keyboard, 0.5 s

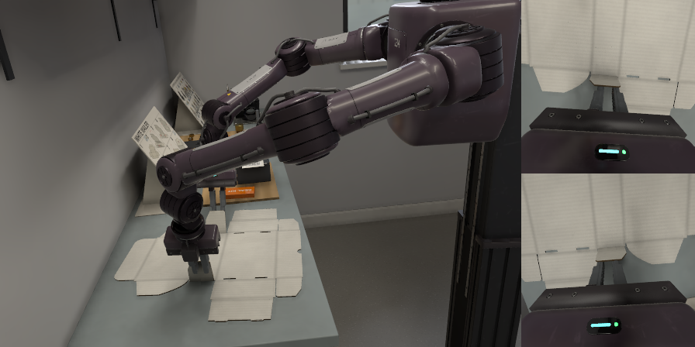R -169 558 1097, -3 95 -31, -100 -1 6, 14. L -185 557 822, 1 95 31, 100 1 -6, 14. Base. Camera 1476, -3 38 92, 100 8 0

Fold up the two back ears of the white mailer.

R> a3 f17 s45 k2 L> d3 f18 w44 i2
